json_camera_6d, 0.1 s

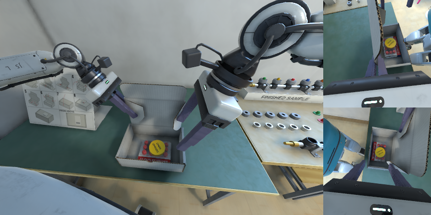R 60 70 321, -33 68 66, 11 -66 74, 90. L -111 25 437, 56 65 51, -11 67 -74, 7. Base. Head 20 42. Camera 462, 0 -74 -67
{"right": {"position": [0.060, 0.070, 0.321], "rotation": [-0.936, -0.319, -0.149, 0.108, -0.664, 0.740], "gripper": 0.090}, "left": {"position": [-0.111, 0.025, 0.437], "rotation": [0.819, -0.361, -0.446, -0.106, 0.668, -0.737], "gripper": 0.007}, "base": [0.000, 0.000, 0.000], "head": [0.349, 0.734]}

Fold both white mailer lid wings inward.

{"right": {"position": [0.040, 0.051, 0.343], "rotation": [-0.934, -0.321, -0.156, 0.103, -0.661, 0.743], "gripper": 0.090}, "left": {"position": [-0.110, 0.024, 0.437], "rotation": [0.819, -0.368, -0.442, -0.097, 0.669, -0.737], "gripper": 0.000}, "base": [0.000, 0.000, 0.000], "head": [0.348, 0.734]}
